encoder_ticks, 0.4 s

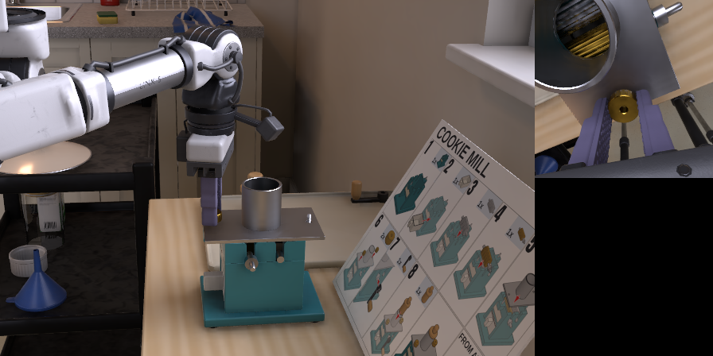R joints 113 95 -78 139 103 -94 -119, 468 -208 150, 0 1 -100, -55 -83 -1, 24. Torso joints 581. Base. Camera 87 -1064 554, 45 82 -35, 88 -47 2
3332,3129,1163,3630,3220,981,692,24,581,0,0,2048

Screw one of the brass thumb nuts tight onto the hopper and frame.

3338,3142,1145,3635,3213,1004,819,0,580,0,0,2048
